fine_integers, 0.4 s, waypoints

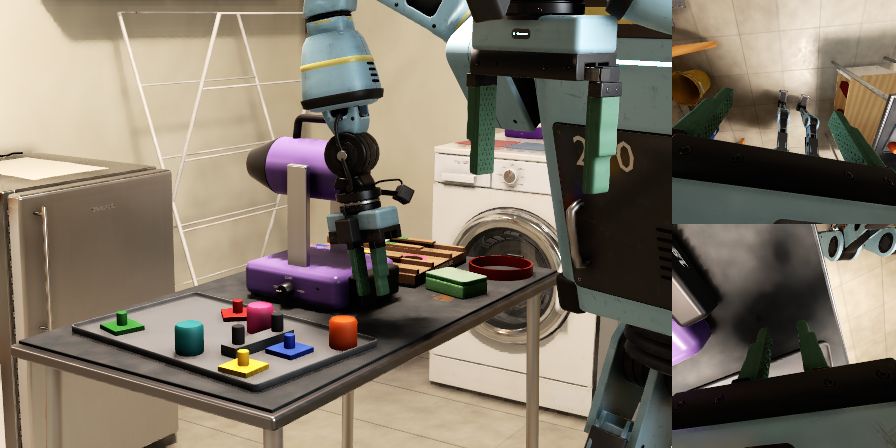R 162 -428 65, -6 19 -98, -13 97 19, 30. L 526 215 360, 0 0 -100, 0 -100 0, 110. Base. Camera 1165 781 483, -60 -78 -20, -79 61 0
16225,-42770,6473,2041,-30772,-2959,2964,52616,21478,35951,-31408,-23,-75,11000,0,0,0

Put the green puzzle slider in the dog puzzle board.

29713,-48088,8109,1257,-31206,-2076,2964,52598,21492,35953,-31420,-23,-73,11000,0,6,3
